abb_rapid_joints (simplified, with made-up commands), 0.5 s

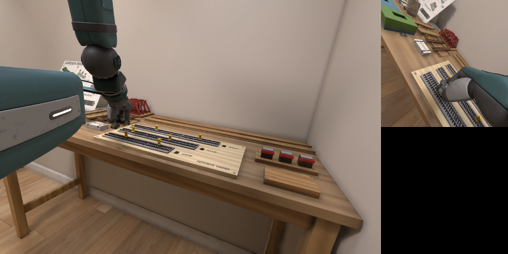R joints -84 35 132 -24 0, 94 456 39, 0 1 -100, 11 99 1, 0, tips 35 65 102, 20 42 63, 5 40 64. Torso joints 642. Base. Camera 280 -81 226, 6 96 -27, 100 -4 8
MoveAbsJ [-83.9,34.8,131.9,-24.1,0.2], v10, fine, tool0;
g_MoveTo 0.0;
Set_thumb [34.8,65.2,102.2];
Set_index [20.4,42.4,63.5];
Set_middle [5.3,40.4,63.9];
Set_torso [642.5];
Set_base [0.0,0.0,0.0];

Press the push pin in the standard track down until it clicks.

MoveAbsJ [-83.8,38.7,131.9,-27.7,0.1], v50, fine, tool0;
Set_thumb [34.8,65.5,102.7];
Set_index [20.5,42.4,63.2];
Set_middle [5.3,40.4,63.8];
Set_base [0.1,0.0,0.0];
